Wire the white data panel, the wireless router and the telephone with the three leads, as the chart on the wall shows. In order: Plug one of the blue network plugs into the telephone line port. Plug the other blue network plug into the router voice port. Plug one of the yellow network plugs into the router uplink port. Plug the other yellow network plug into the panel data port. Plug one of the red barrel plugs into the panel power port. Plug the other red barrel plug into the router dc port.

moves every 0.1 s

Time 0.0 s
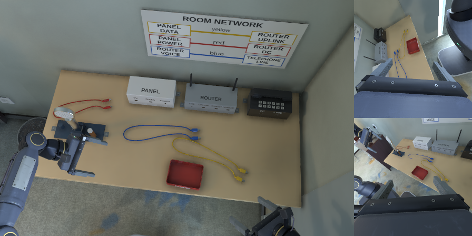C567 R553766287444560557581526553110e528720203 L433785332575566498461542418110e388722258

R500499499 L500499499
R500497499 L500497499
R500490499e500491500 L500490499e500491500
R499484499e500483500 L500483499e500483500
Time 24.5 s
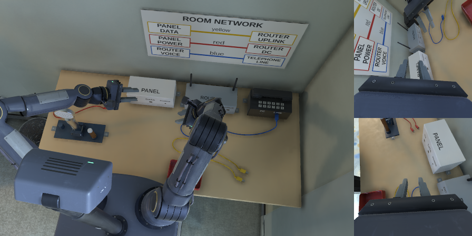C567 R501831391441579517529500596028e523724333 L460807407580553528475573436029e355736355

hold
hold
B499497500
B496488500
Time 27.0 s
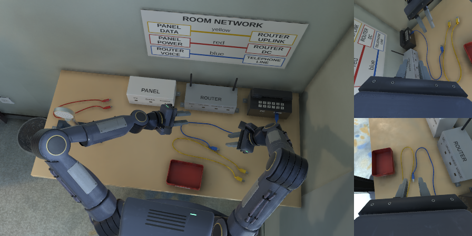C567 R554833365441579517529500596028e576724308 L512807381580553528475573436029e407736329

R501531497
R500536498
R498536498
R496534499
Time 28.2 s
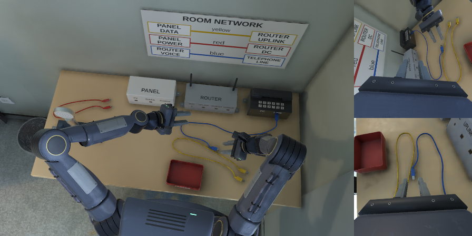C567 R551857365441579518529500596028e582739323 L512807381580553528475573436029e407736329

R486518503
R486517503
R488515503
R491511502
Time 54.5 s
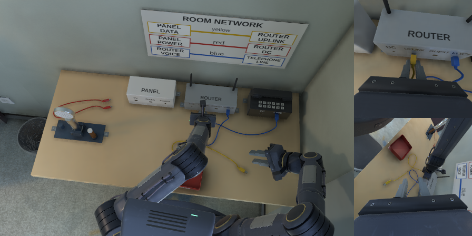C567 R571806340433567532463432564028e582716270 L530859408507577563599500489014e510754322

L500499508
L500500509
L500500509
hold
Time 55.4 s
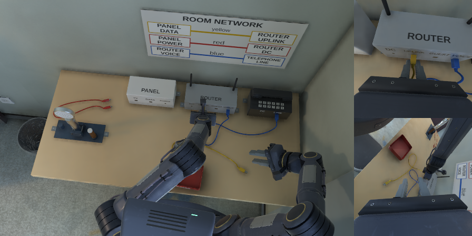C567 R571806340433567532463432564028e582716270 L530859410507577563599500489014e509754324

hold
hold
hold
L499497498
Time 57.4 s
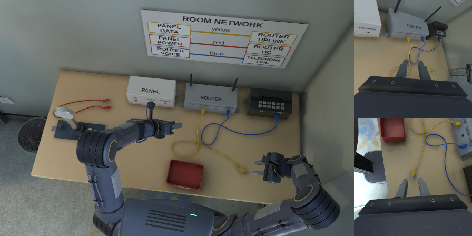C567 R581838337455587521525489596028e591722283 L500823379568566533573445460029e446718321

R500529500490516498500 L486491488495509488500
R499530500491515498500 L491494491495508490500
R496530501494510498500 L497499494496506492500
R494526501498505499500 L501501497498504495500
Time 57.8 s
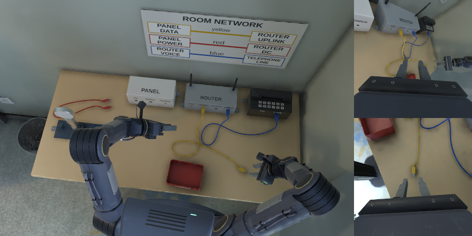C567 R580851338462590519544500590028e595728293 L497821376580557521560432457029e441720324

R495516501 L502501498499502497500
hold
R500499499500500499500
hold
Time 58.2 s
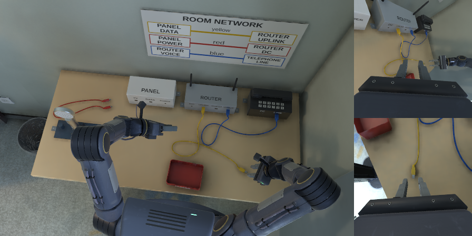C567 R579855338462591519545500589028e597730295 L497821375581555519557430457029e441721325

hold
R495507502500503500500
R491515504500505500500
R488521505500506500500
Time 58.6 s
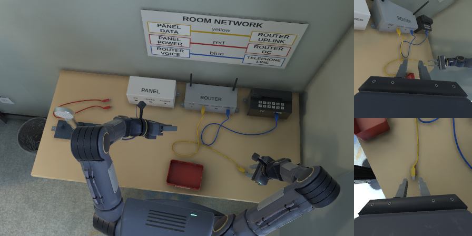C567 R578858339463591520548500588028e598732298 L497821375581555519557430457029e441721325

R490520506501506500500
R491518504
R493513502500502500500
R496507501
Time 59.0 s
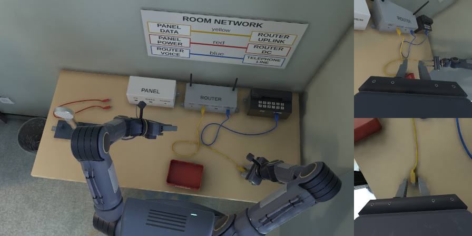C567 R574866341464591522553500585028e603739302 L497821375581555519557430457029e441721325

hold
hold
R499499499500500500471
hold
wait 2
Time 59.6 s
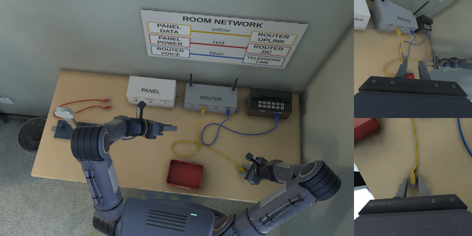C567 R574866341464591522553500584028e603740303 L497821375581555519557430457029e441721325

hold
hold
hold
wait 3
R499486500
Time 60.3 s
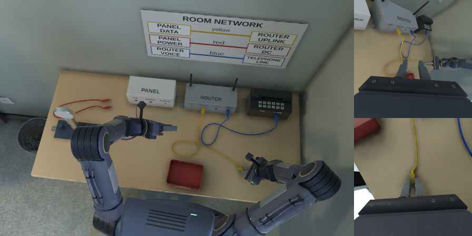C567 R574866341464591522553500585011e603740303 L497821375581555519557430457029e441721325

R497474502501499500500
R491468506503493500500
R484471510504487501500
R482477512505484502500e493491495
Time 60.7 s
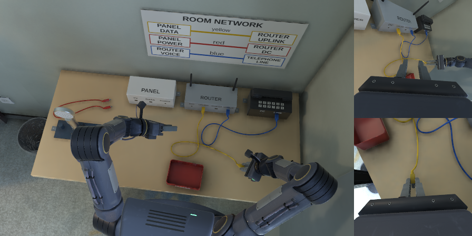C567 R570855344462590522546498589011e596731299 L497821375581555519557430457029e441721325

R482481512506482502500
R482484512507482502500
R479485514508482503500
R477486515508483503500
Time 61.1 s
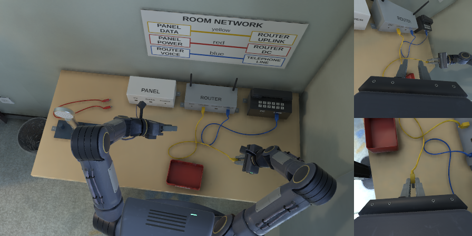C567 R563849349454587519522490597011e595730299 L497821375581555519557430457029e441721326

R477487515508483503500
R476487517508483502500
R475488517508483503500
R474489518509483503500
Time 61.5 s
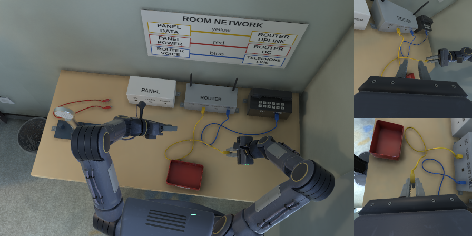C567 R553843356446583516498479598011e595731302 L497821375581555519557430457029e441721326

R475490517510484503500
R474490517510484503500
R474490518510484503500
R473491519510483504500
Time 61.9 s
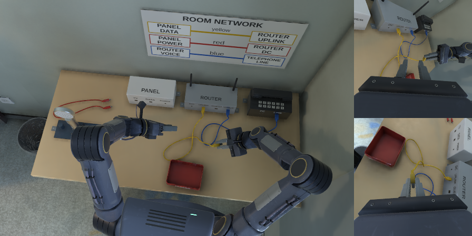C567 R542840364440578514477465591011e595735307 L497821375581555519557430457029e441721326

R475492518510484504500
R475492517511485504500
R475492516512485504500
R476493516512485504500
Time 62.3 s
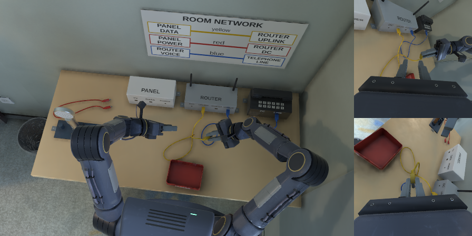C567 R532837372433573511460451577011e596740313 L497821375581555519557430457029e441721325

R478494516512485504500
R479494514512486504500
R480494513512486504500
R483494512512487504500
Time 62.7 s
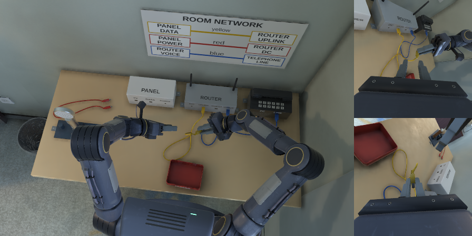C567 R523834378427567508448437558011e596747319 L497821375581555519557430457029e441721325

R485495510510489504500
R485495510508492503500
R486495509505495502500
R491497505503497501500
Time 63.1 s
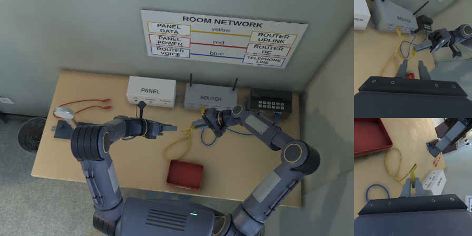C567 R518833383423563506445429543011e596751323 L497821375581555519557430457029e441721325

R496498501
hold
R500499499
L501501500
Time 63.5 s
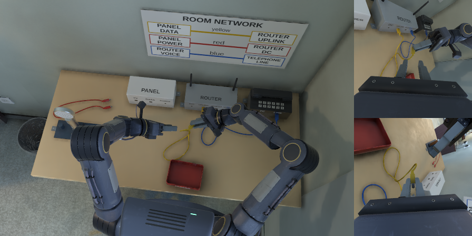C567 R517832383423563506445428542011e596752324 L497821375581555519557430457029e441721325

L508506501
L517511503
L525516505
L528518506
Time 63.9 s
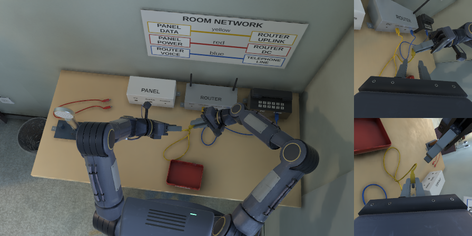C567 R517832383423563506445428542011e596752324 L503826377581555519557430457029e445724330

L527518506
L524516505
L519513504
L514509502
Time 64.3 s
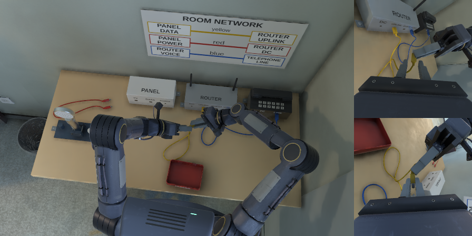C567 R517832383423563506445428542011e596752324 L514833379581555518557430457029e452730337

L507504501
hold
hold
L499499499500500501471
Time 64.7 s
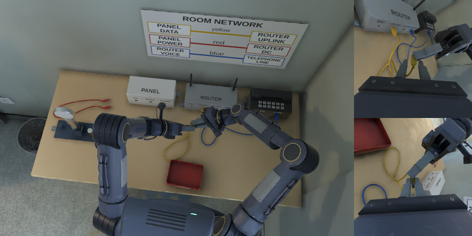C567 R517832383423563506445428542011e596752324 L516834380581555519557430457029e453731338

hold
hold
hold
hold
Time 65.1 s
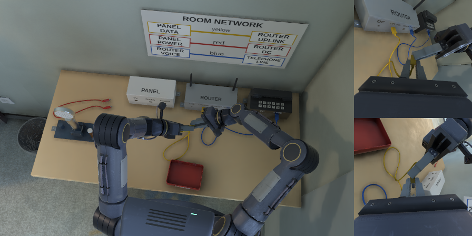C567 R517833383423563506445428542011e596752324 L516834380581556519558431457014e453730338

hold
hold
hold
R500499499500500500517
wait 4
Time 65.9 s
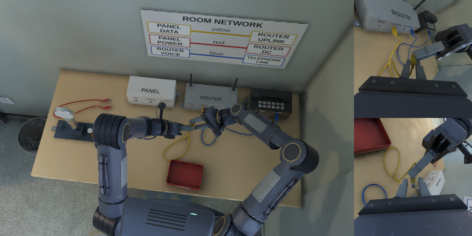C567 R517832383423563506445428542028e596752324 L515834380581556519558431457014e453730338

hold
R505495498
R514487498
R524477497
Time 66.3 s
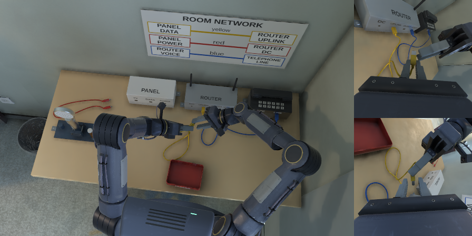C567 R521829383423563506445428542028e597750322 L515834380581556519558431457014e453730338

R531469497
R532465497 L494500501501499501500
R530465497e506487479 L485501505503496504500e501496496
R524469497 L475504509504493508500
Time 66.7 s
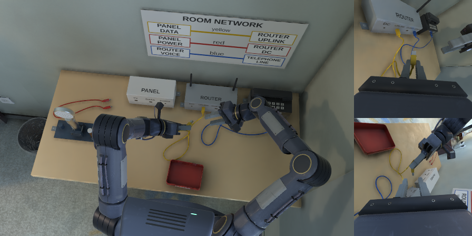C567 R534815382423563506445428542028e599743312 L512834381578558523562434457014e453730337

R519476498 L471506512505491512500
R511485498 L467509516506490514500
R505492499 L463511519507489515500
L460513520507489515500
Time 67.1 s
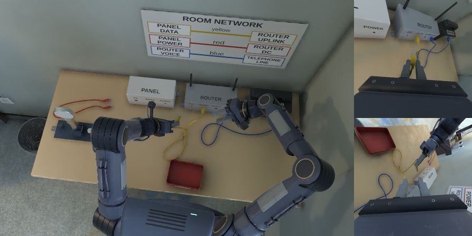C567 R538810382423563506445428542028e600740308 L498839389561569539579452462014e453727334

L459515522506489516500
L460516523506489516500e520505503
L461517524506489516500e530509505
L462518524507489516500e537514507
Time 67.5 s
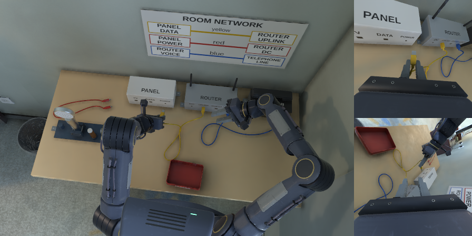C567 R538810382423563506445428542028e600740308 L481846399537577552592474473014e460729335

L465519523507489516500e544520508
L470519522506489515500e549525508
L474519521506489514500
L481519518505492511500
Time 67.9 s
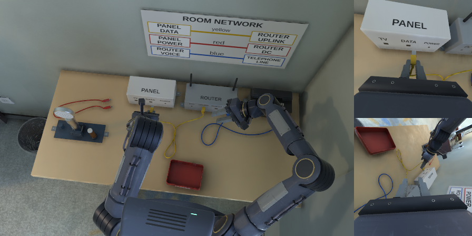C567 R538810382423563506445428542028e600740308 L469854408513577562599495486014e477738338

L488519516503495508500
L494514511
L497508505501499501500
hold
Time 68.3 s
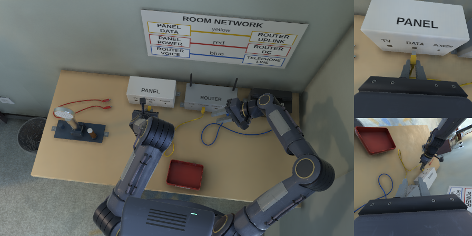C567 R538810382423563506445428542028e600740308 L467859412507576564599500488014e485746341

hold
hold
L500499500
L500499502499500500500
L499499503
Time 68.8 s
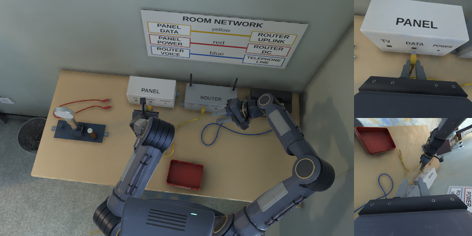C567 R538810382423563506445428542028e600740308 L468859412507577564599500488014e485746341

L499499504
L500499504
L500499504
L500499504
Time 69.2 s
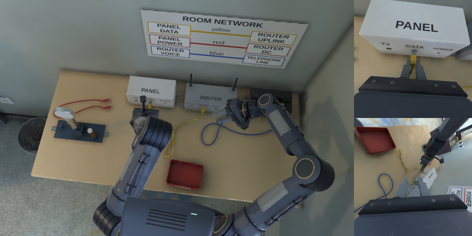C567 R538810382423563506445428542028e600740308 L468859414507577563599500488014e484746342

L500499505
L500500505
L500500506
L500500506
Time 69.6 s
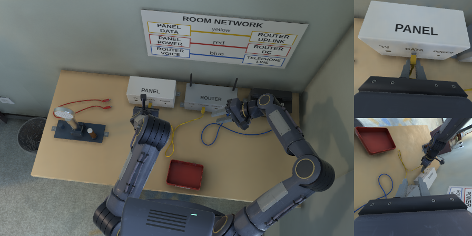C567 R538810382423563506445428542028e600740308 L468859416507577563599500488014e482746343

L500500506
L500500508
L500500509
L500500509
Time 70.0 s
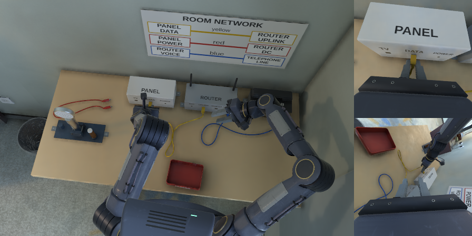C567 R538810381423563506445428542028e600741309 L468859417507577563599500488014e481746343

hold
hold
L500499503
L500499500500500500515
hold
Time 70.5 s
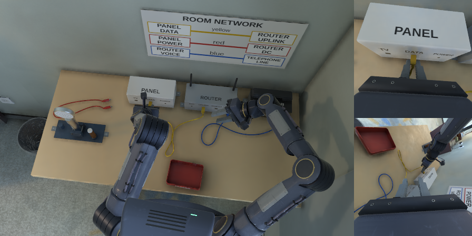C567 R538810382423563506445428542028e600741309 L468859417507577563599501488014e481746343

R499499498
L500499500
hold
hold
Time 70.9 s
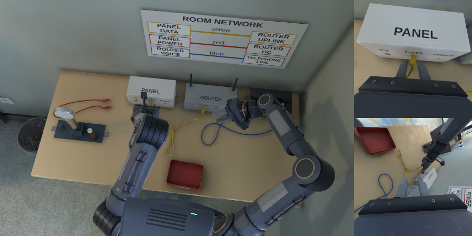C567 R538810382423563506445428542028e600740308 L468859417507577563599501488029e481746343

L499497498
L498487493
L497476488500501501500
L493474487499506504500
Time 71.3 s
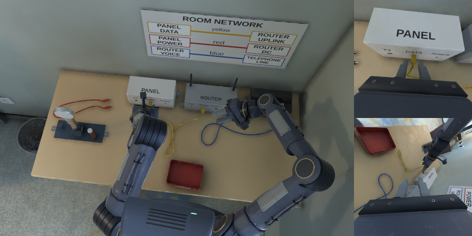C567 R538810382423563506445428542028e600740308 L468854415507577563599501488029e480741340

L488481490499511508500
L488488495499514510500
L490493497499515511500
L492495498498516512500
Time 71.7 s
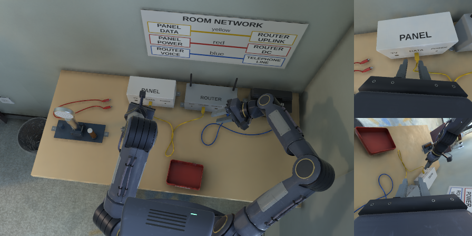C567 R538810382423563506445428542028e600740308 L464848413508579560594513470029e473735337

L492495498498517512500
L492495499499517511500
L491496499499517511500
L492496499499517511500
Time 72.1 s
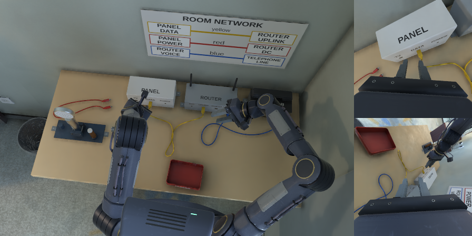C567 R538810382423563506445428542028e600740308 L461846412509582557581527448029e466732337

L492496500499516510500
L491496500499517510500
L491497500499517510500
L491497499499517510500
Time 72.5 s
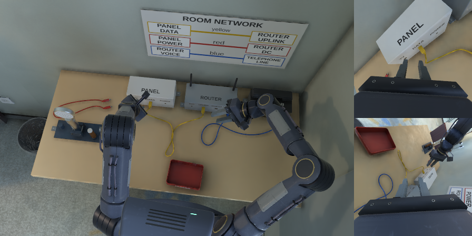C567 R538810382423563506445428542028e600740308 L457845413509584553561537430029e458731337

L491497500499517510500
L490496500499518510500
L490497500499518510500
L490497501499518510500
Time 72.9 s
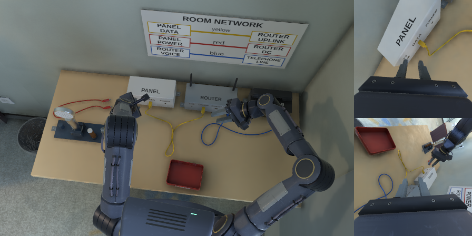C567 R538810382423563506445428542028e600740308 L453844413510586550536543417029e460731337

L490497502499518509500
L489497501499518509500
L489497501499517509500
L489497502499517509500
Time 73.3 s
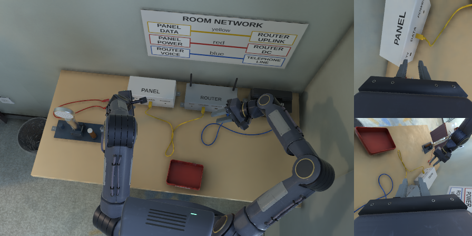C567 R538810382423563506445428542028e600740308 L449843414511588546508545411029e459731338

L489498502499518508500
L488498502500519508500
L488497502500518508500
L489497502499518508500
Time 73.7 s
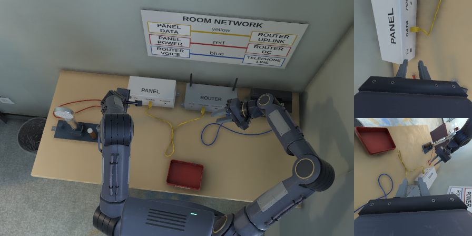C567 R538810382423563506445428542028e600740308 L445842415512590542479544412029e456732339

L489498502499518508500
L488499503500519507500e495505505
L490498502500517506500e495505505
L493499501500511505500e496503503
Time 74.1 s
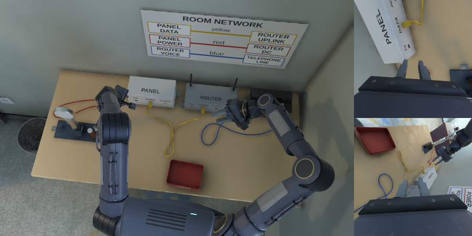C567 R538810382423563506445428542028e600740308 L440841417513592538453539421029e454734341

L498499500500504502500e498501502
hold
hold
L495499500500507503500
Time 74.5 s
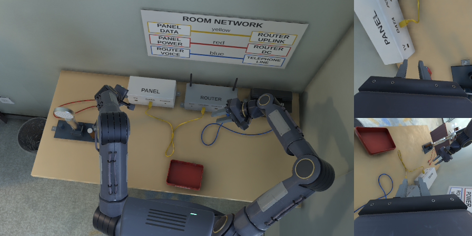C567 R538810382423563506445428542028e600740308 L440841417512592537449538423029e453734341

L490499502500515505500
L488499503500519506500
L489499503500519506500
L489499503500519507500
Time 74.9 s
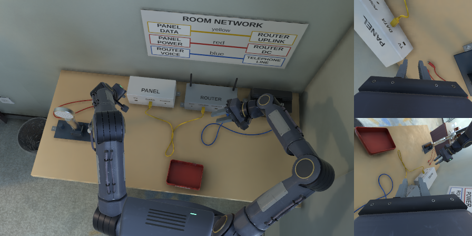C567 R538810382423563506445428542028e600740308 L436841418513593534429533438029e449735343

L489499503500519507500
L489499502499519506500
L489500502499519506500
L489500503500519505500
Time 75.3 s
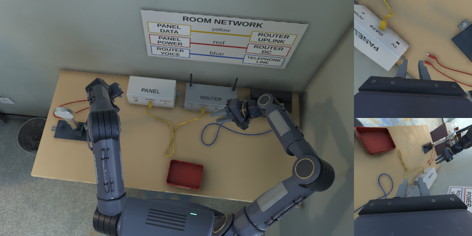C567 R538810382423563506445428542028e600740308 L431841420513595530412525459029e445737345

L490500503500519505500
L489500503500519505500
L490500503500519505500e494508506
L490500503500519505500
